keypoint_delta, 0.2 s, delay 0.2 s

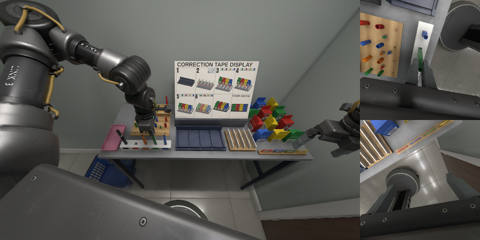R 478 387 198, 0 100 0, 96 0 -27, 110. L -128 456 317, 0 100 0, -1 0 -100, 9. Camera 597, 0 76 65, 100 0 0

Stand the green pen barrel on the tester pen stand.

R500500500 L500511500500500509500500492
